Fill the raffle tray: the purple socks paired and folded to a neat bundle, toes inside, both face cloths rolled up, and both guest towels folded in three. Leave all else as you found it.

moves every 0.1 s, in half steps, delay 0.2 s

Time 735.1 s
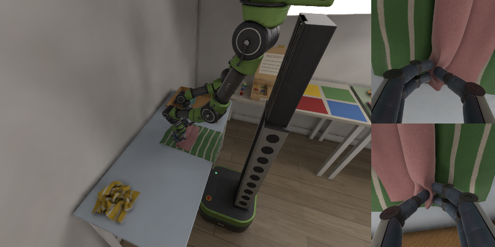C541 R505728511494600503407493537001t500487646i512506647m488504648e569632510 L486728468494600503593507463000t500509643i512492645m488492645e533632424

R504500498498500496500t500478500i500526499m500524499 Lt500526502i500476502m500475502
R502498500497500494500t500476500i500524499m500523499 L500498500498500496500t500526502i500475502m500475502
R500498500497500494500t500484500i500519500m500520500 L500498500497500494500t500515500m500485500
R500496500497500492500t500494500i500510500m500512500 L500496500497500492500t500506500
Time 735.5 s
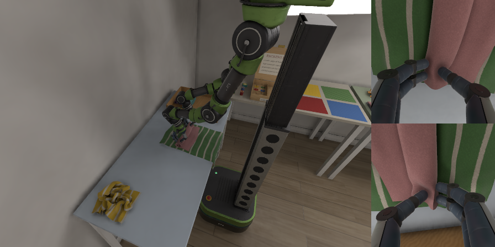C541 R505728510495600502407495537031t500473646i512522647m488520647e568632510 L487728467495600502593506463034t500527645i512476647m488475647e533631424

R502496500497500490500t500499500 L502496500497500490500
R502496500497500490500 L502496500497500490500
R500496500497500490500 L502496500495500491500
R500496500497500492500 L500494500497500490500
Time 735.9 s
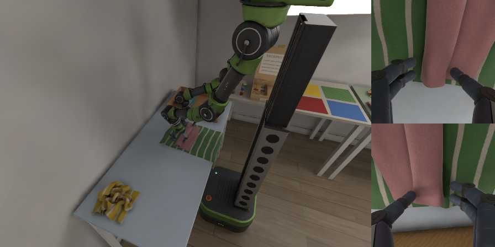C541 R505728510500600500407500537055t500463646i512535647m488535647e564631511 L486728467499600501593501462054t500537646i512465647m488465646e529630427

R500496500497500492500 L500496500497500492500
R502496500497500494500 L500496500497500494500
R502496500497500494500 L502496500497500494500
R504496498497500494500 L504496498497500494500
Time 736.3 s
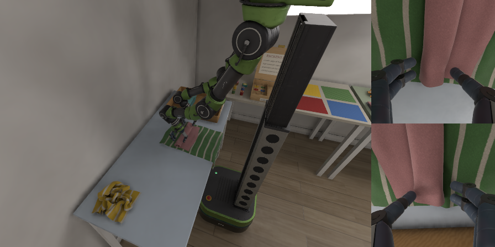C541 R505727510504600498407505537055t500463645i512536647m488536647e561629511 L486727467505600499593495463055t500537646i512464647m488465646e526628429

R502496498497500494500
R504498498 L504498498498500496500
R504498498500500496500 L504498500497500494500
R506496497500500496500 L506496499
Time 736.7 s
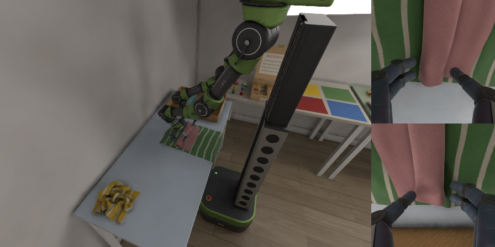C541 R505727510508600496407509537055t500463645i512536647m488536647e558628512 L487727467508600497592492463055t500537646i512464647m488465646e524627430

R506498497 L508496499
R508502497 L508500497
R508506497 L510506497
R509510495 L510512497
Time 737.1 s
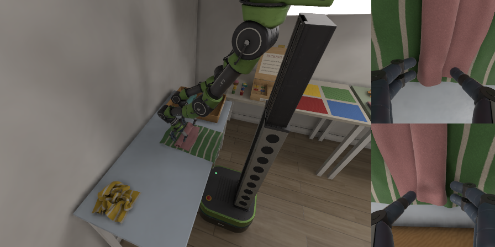C541 R506727510510599496408511537055t500463645i512536647m488536647e557628512 L487727467510599496592489463055t500537646i512464647m488465646e523627431

R507516495 L510518497
R506520495 L508522497
R506522497 L506522497
R504516500 L506516497
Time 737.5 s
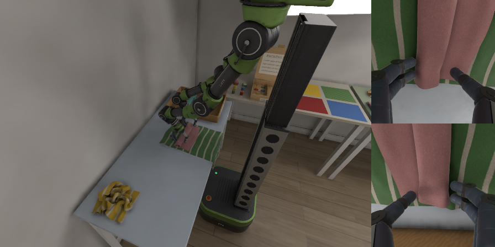C541 R507729509510599496408511537055t500463645i512536647m488536647e556627511 L489729467510599496592489463055t500537646i512464647m488465646e522626432

R504508500
hold
hold
hold
